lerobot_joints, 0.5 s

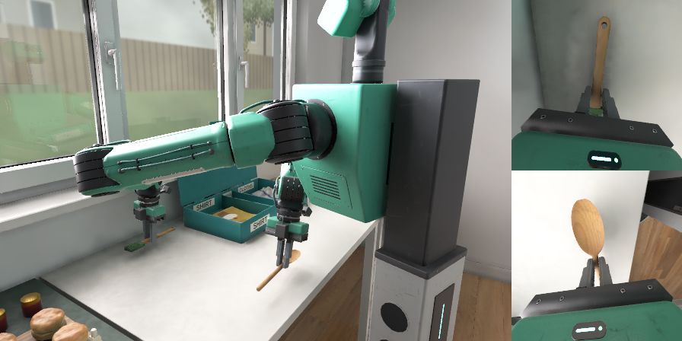R joints 77 -10 -116 121 60 -65 27, 189 145 58, -9 22 -97, -93 -37 0, 10. L joints 71 54 -92 90 75 -71 146, 615 368 42, 6 2 -100, -95 -29 -6, 21. Torso joints 685. Base. Camera -470 733 543, 78 -58 -24, -60 -80 0
{"right_j1.pos": 77.2, "right_j2.pos": -9.7, "right_j3.pos": -115.7, "right_j4.pos": 121.1, "right_j5.pos": 59.9, "right_j6.pos": -64.8, "right_j7.pos": 26.5, "right_grip.pos": 9, "left_j1.pos": 71.2, "left_j2.pos": 54.1, "left_j3.pos": -91.7, "left_j4.pos": 89.9, "left_j5.pos": 75.4, "left_j6.pos": -70.9, "left_j7.pos": 145.5, "left_grip.pos": 19, "t1.pos": 685.3, "forward.pos": 0.0, "left.pos": 0.0, "turn_left.pos": 0.0}

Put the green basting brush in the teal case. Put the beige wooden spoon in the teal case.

{"right_j1.pos": 80.9, "right_j2.pos": -4.1, "right_j3.pos": -111.2, "right_j4.pos": 126.5, "right_j5.pos": 62.8, "right_j6.pos": -67.4, "right_j7.pos": 30.8, "right_grip.pos": 0, "left_j1.pos": 73.9, "left_j2.pos": 57.1, "left_j3.pos": -91.4, "left_j4.pos": 97.8, "left_j5.pos": 76.4, "left_j6.pos": -74.9, "left_j7.pos": 146.8, "left_grip.pos": 11, "t1.pos": 687.7, "forward.pos": 0.0, "left.pos": 0.0, "turn_left.pos": 0.0}
